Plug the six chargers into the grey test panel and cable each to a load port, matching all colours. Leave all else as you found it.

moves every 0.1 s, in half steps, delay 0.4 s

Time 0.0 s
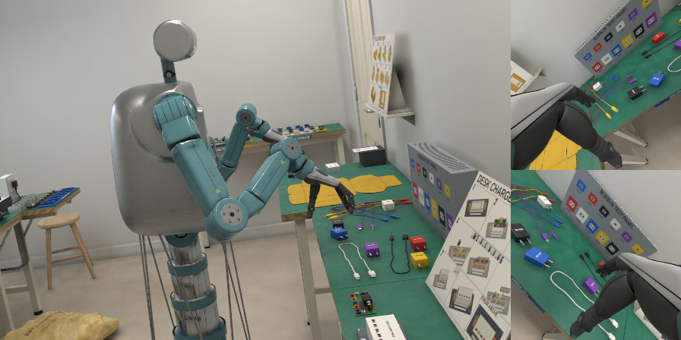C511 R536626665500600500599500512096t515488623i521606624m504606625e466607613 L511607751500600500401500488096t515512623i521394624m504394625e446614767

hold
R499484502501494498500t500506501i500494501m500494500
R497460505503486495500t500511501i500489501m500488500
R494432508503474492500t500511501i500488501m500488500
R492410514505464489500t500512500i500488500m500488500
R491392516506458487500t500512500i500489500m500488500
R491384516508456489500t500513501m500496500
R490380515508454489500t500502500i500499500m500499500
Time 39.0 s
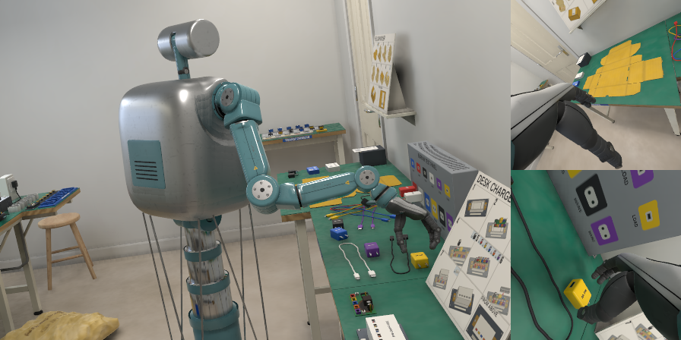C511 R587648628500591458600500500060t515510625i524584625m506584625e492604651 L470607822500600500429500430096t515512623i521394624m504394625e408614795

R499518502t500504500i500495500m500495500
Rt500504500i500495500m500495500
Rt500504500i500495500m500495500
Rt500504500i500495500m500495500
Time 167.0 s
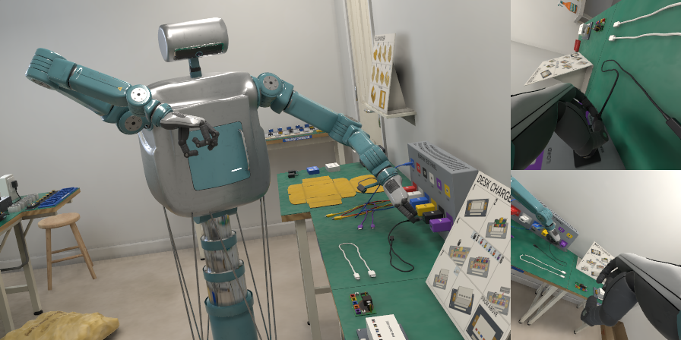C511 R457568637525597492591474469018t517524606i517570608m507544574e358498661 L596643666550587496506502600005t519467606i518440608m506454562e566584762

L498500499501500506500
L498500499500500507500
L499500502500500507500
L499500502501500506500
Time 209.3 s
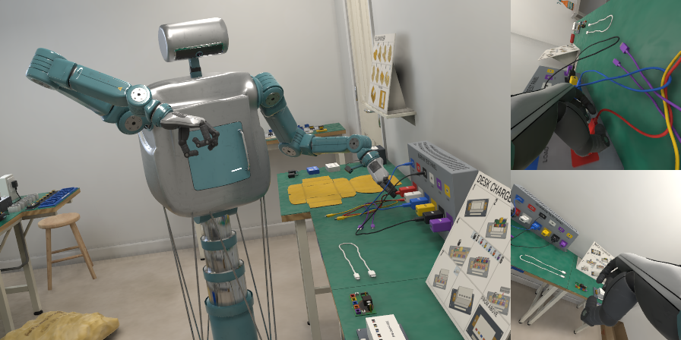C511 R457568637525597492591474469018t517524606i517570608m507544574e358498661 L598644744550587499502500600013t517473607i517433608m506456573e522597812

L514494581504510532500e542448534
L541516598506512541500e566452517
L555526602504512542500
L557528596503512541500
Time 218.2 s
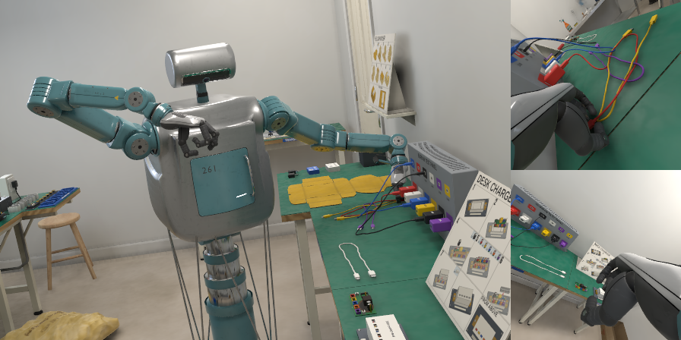C511 R457568637525597492591474469018t517524606i517570608m507544574e353517664 L609661782499600500518500598009t518470606i518436608m506456572e550597810

L506496499
hold
hold
L500508500500496503500
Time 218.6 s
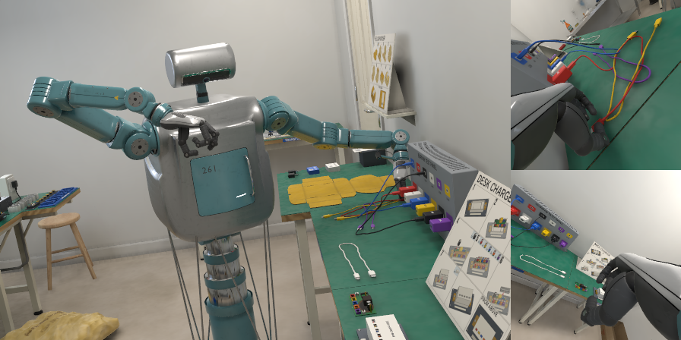C511 R457568637525597492591474469018t517524606i517570608m507544574e353517664 L612657781499600500518500598009t518470606i518436608m506456574e552595809

L500514500499494504500
L503518500500496503500
L503520500
L501514498
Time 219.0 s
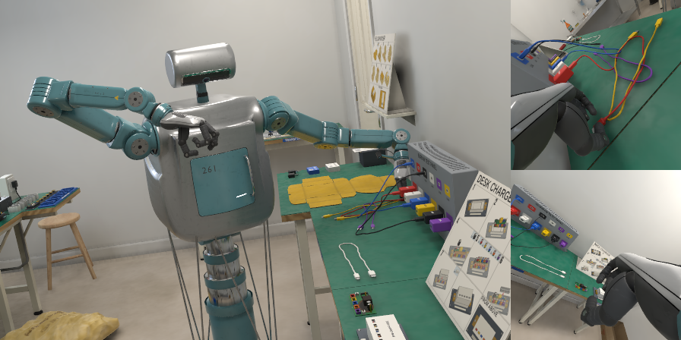C511 R457568637525597492591474469018t517524606i517570608m507544574e353517664 L612657781498600500518500598009t518470606i518436608m506457574e553594809

hold
hold
hold
Lt500495500i500505500
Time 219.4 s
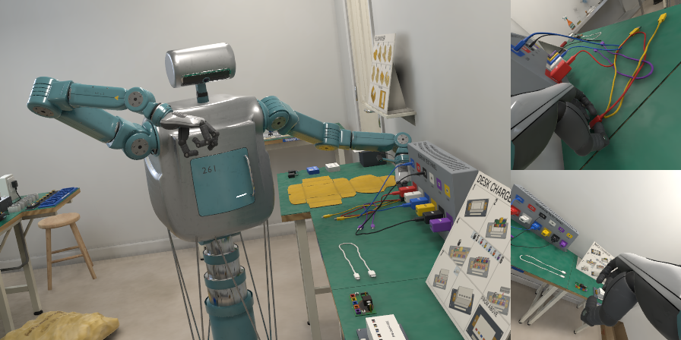C511 R457568637525597492591474469018t517524606i517570608m507544574e353517664 L613661781496600501515500599009t518470606i518436608m506457574e554595807

hold
Li501505500
Li501505500
Lt500501500i500503500
Lt500501499i500502498
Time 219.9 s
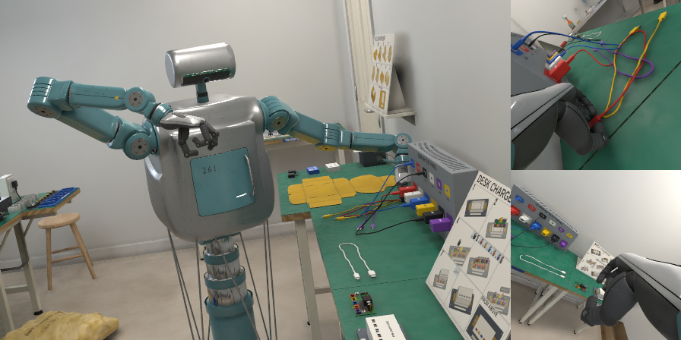C511 R457568637525597492591474469018t517524606i517570608m507544574e353517664 L612661781497600501515500599006t518468606i518438608m506457574e554596807

Lt501498498i501503497m500500497
Lt501495497i501505497
L502492501500498500500i501504498m500500497
L507476500500496497500t500494498i500506498m500500497
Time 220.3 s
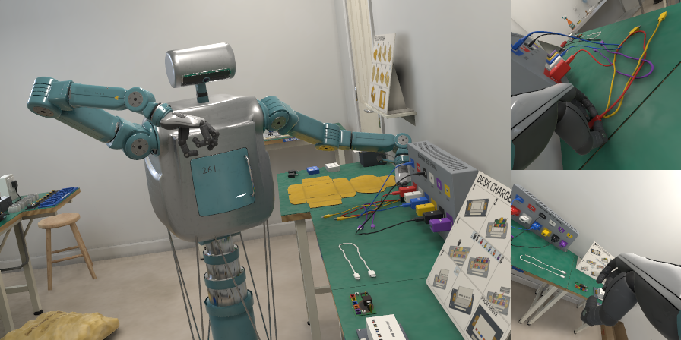C511 R457568637525597492591474469018t517524606i517570608m507544574e353517664 L612661781497600501515500599003t517467607i518441609m506457574e554596807

L516476499499494494500i501506498m500500497
L525494496498490489500m500500497
L524510497498488489500i501507497m500500497
L516520499
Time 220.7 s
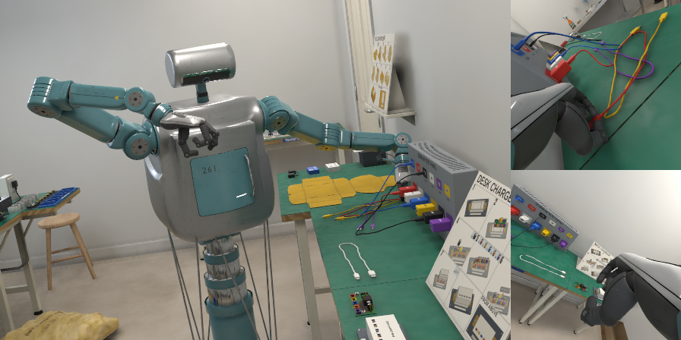C511 R457568637525597492591474469018t517524606i517570608m507544574e353517664 L613660781497600501515500599002t518466605i519442607m506456571e554596807

L506518499m500500497
hold
hold
Lm500499498
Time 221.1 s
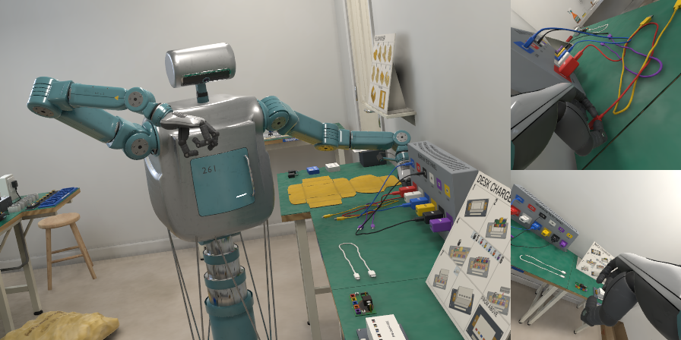C511 R457568637525597492591474469018t517524606i517570608m507544574e353517664 L617659781503600500508500600002t518466606i518443608m506456567e553596808

hold
Lt501497498i501503498m500500499
Lt500500499i500501500m500501501
Lt500501500i500499500
Lt500502500i500498500
Lt500503500i500497499
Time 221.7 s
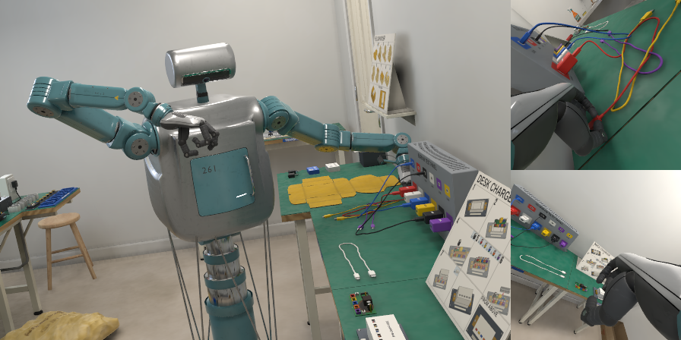C511 R457568637525597492591474469018t517524606i517570608m507544574e353517664 L618661781503600500508500600002t518466606i518443608m506456563e554597806

Lt500504501i500497500
Lt499503500i499495500m500500502
Lt499501500i499497500m500500505
L494500501t500499500m500500506
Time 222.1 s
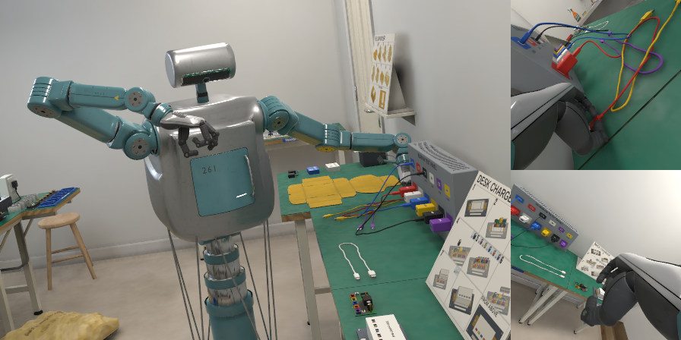C511 R457568637525597492591474469018t517524606i517570608m507544574e353517664 L618661781503600500508500600003t518467606i518441609m506456564e554597806

L486502502m500500506
L482506502m500500505
L484510501
L493510500
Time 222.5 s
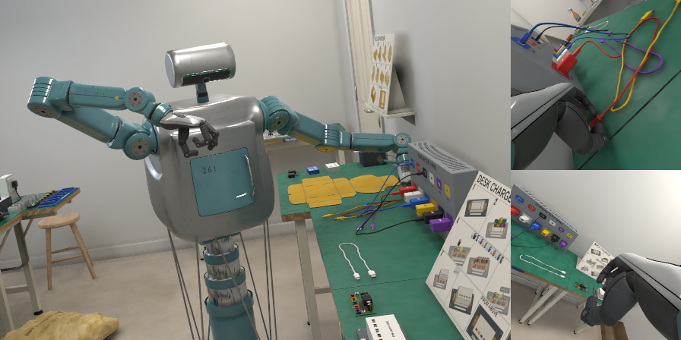C511 R457568637525597492591474469018t517524606i517570608m507544574e353517664 L618661781503600500508500600009t517471606i518437608m506457566e554597806

hold
hold
L496510502t500495500i500504501m500500501
hold
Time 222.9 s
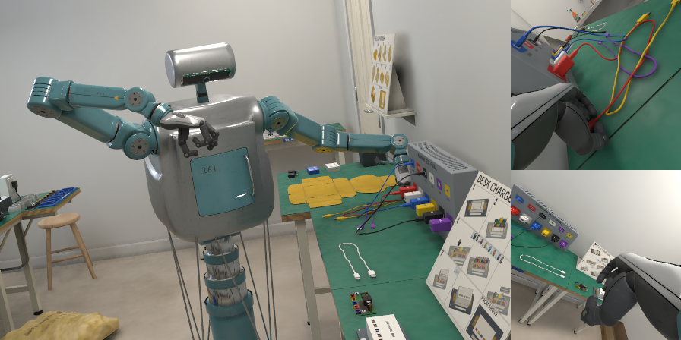C511 R457568637525596492591474469018t517524606i517570608m507544574e353517664 L615661781504600499508500600008t518470606i518437607m506457573e551598809

L498510503
Li500504501
L499508504i500504501
Lt500499500
Lt500498500i500504500
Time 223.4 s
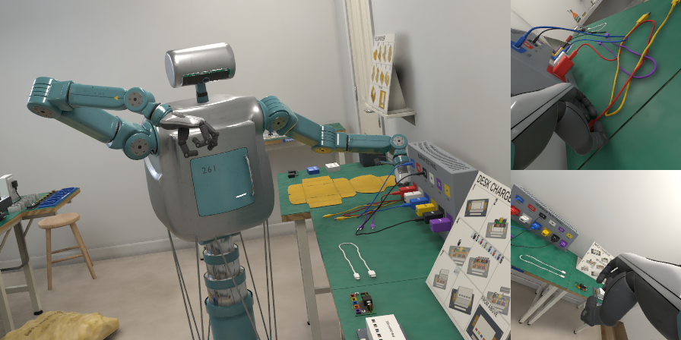C511 R457568637525596492591474468018t517524606i517570608m507544574e353517664 L614662780504600499508501600004t517467606i518439607m507457574e550598809

Lt500497500i500504500
Li500504500
Lt500497500i500504501
Lt500502500i500499501
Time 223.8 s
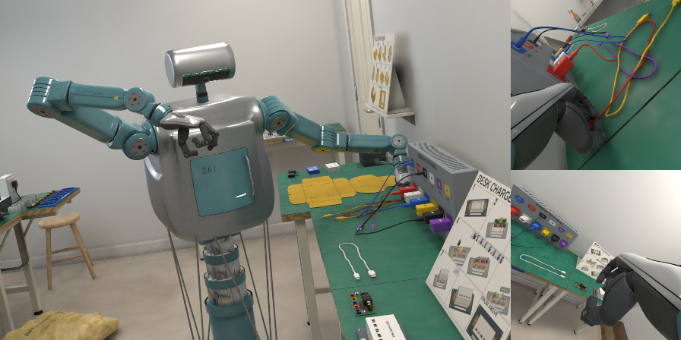C511 R457568637525596492591474468018t517524606i517570608m507544574e353517664 L614661780503600499508501600000t517464606i518442607m507457574e550598809

L499506504t500498498i500503499m500500499
L499494504t501495497i501505498m500500497
L499478502t501493497i501507497
L500466500t501494497m500500497
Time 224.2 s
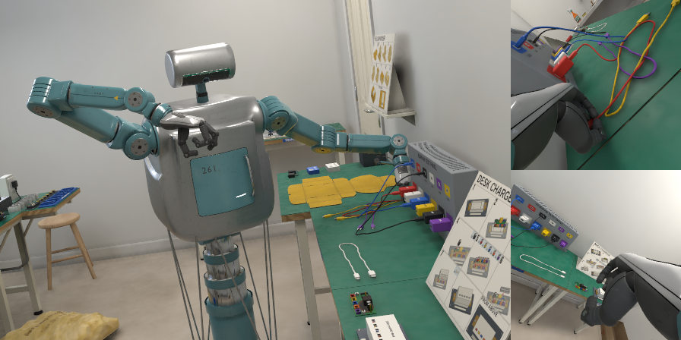C511 R457568637525596492591474469018t517524606i517570608m507544574e353517664 L614661781503600499508501600000t517462606i519445607m507457574e550598809

L500468500t501494497i501506497m500500497
L500480500m500500497
Lm500500497
Lt501495498m500500497
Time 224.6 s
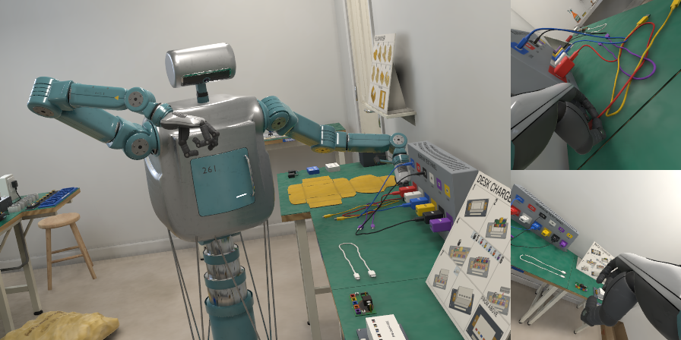C511 R457568637525597492591474469018t517524606i517570608m507544574e353517664 L614660781503600499508500600000t518461606i519446607m507457572e550597810

Lt500497499i500503499m500500497
L497498500m500499499
L484482501m500499501e486490520
L468462500i501504498m500500502
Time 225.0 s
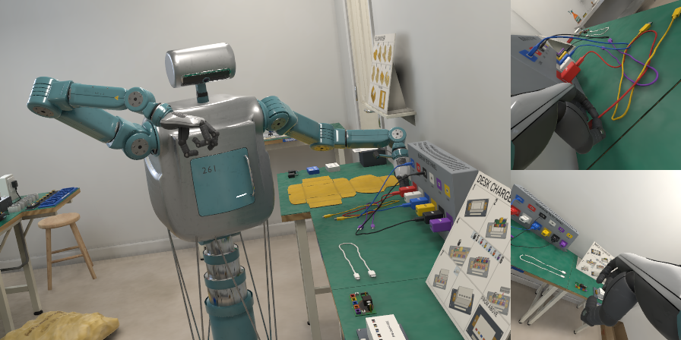C511 R457568637525597492591474469018t517524606i517570608m507544574e353517664 L614655781503600500508500600000t518461606i519447607m507457568e549596811

L454438489m500500503
L444424475499498502500
L452424447496496502500
L463430420495496504500
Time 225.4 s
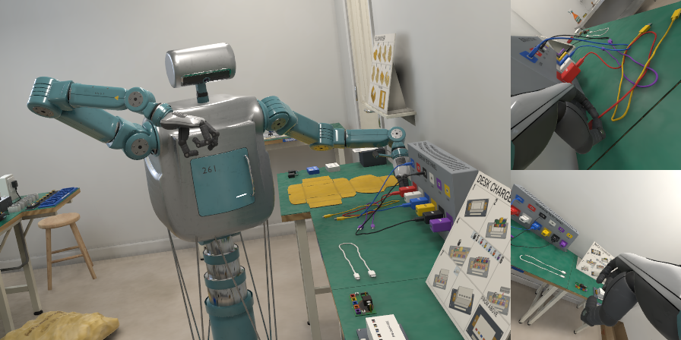C511 R457568637525597492591474469018t517524606i517570608m507544574e353517664 L613654781503600500508500600000t517462606i519446608m507456566e548595813

L472434404494496505500
L474434401494496505500
L474434401493496503500e526486491
L474434401493494503500e532482489
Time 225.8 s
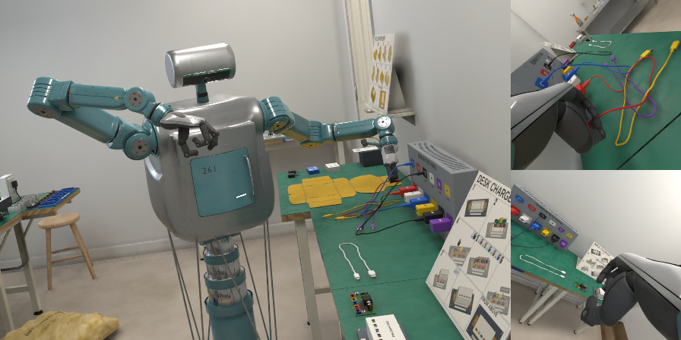C511 R457568637525596492591474469018t517524606i517570608m507544574e353517664 L603639775503600499506501600000t517462606i519447608m507456569e539593820

L474436401492494504500
L477436401494494505500
L482442404495496504500
L492454411493496503500m500500499
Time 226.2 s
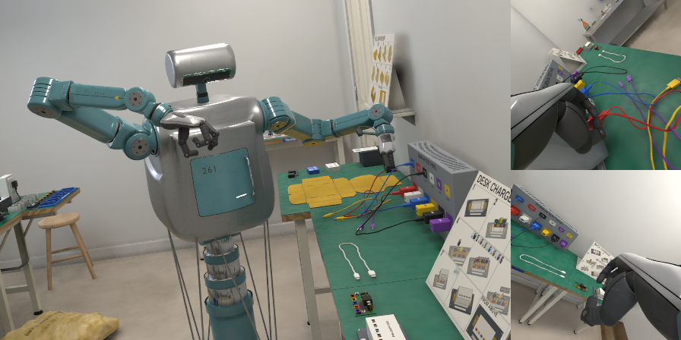C511 R457568637525597492591474468018t517524606i517570608m507544574e353517664 L597625755501600495503505600000t517462606i519447608m507456569e543591819

L510484436
L531514463496498502500
L538528485
L535530495e511492491
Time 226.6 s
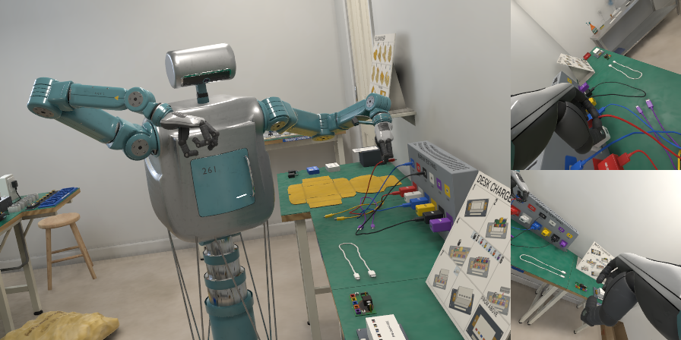C511 R457568637525597492591474469018t517524606i517570608m507544574e353517664 L592612734499600492499508600000t517462606i519447608m507456569e552586814

L534530500e510490492
L533530501
L532528500
L527524500
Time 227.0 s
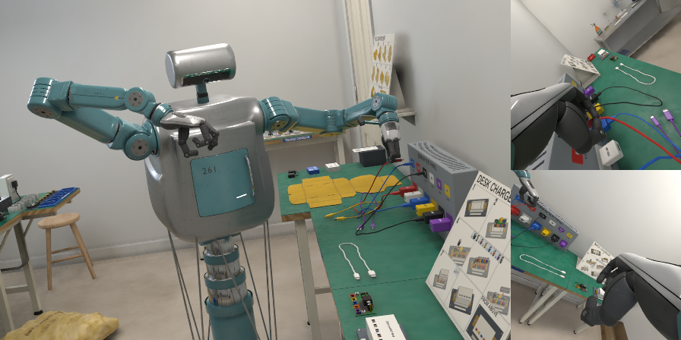C511 R457568637525597492591474469018t517524606i517570608m507544574e353517664 L597612724497599489497511599000t517462606i519447608m507456568e559584809

L517514500
hold
hold
L500500500
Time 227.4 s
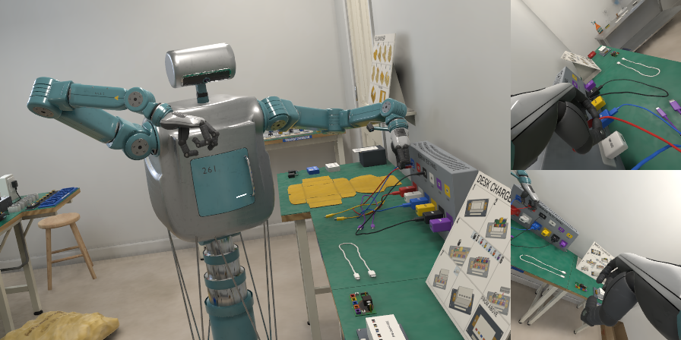C511 R457568637525596492591474468018t517524606i517570608m507544574e353517664 L603619724497599489497511599000t517462606i519447608m507456568e561582807

L500500500500498500500
L500500500500496500500
L500500500500496500500
L500500500500494500500
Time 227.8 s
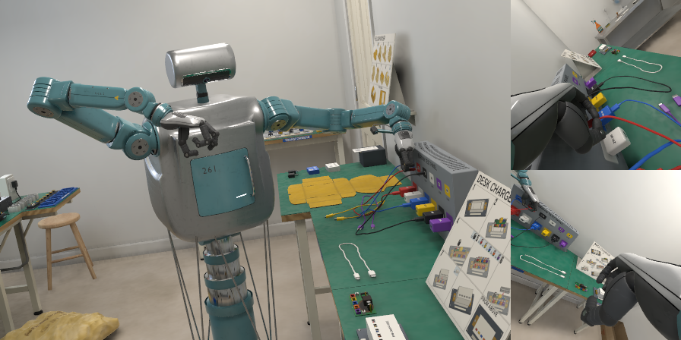C511 R457568637525597492591474469018t517524606i517570608m507544574e353517664 L606620724497599489497511599000t517462606i519447608m507456568e562582806

L499500502500494500500
L499500502500494500500
L500500500500494500500
L500500500500494500500
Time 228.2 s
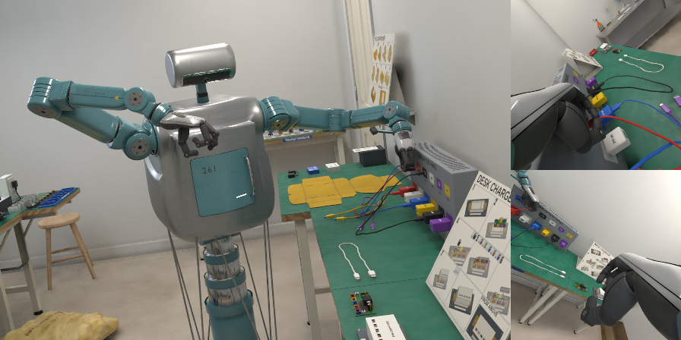C511 R457568637525597492591474469018t517524606i517570608m507544574e353517664 L606620724498599489495511599000t517462606i519447608m507456568e562582806

L500500500500494500500
L499498502500494500500
L499498502500494500500
L500500500500494500500
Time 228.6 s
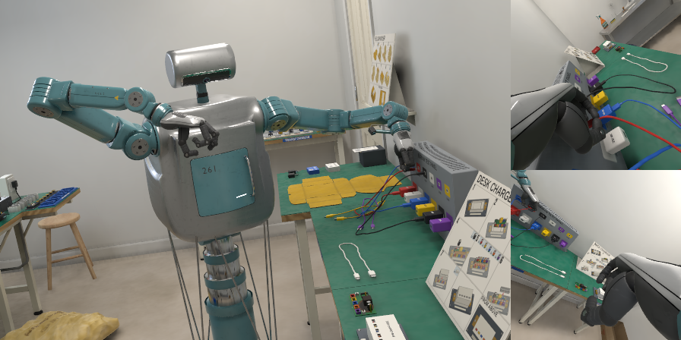C511 R457568637525597492591474469018t517524606i517570608m507544574e353517664 L606621724498599489491511599000t517462606i519447608m507456568e561582807

L500500500499494502500
hold
hold
hold
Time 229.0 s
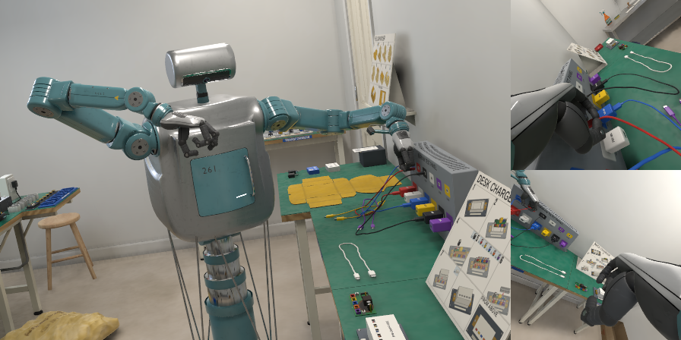C511 R457568637525597492591474469018t517524606i517570608m507544574e353517664 L606620725499599489487511599000t517462606i519447608m507456568e560583808

L503500500502500501500
L506500499
L506500499
L507500500
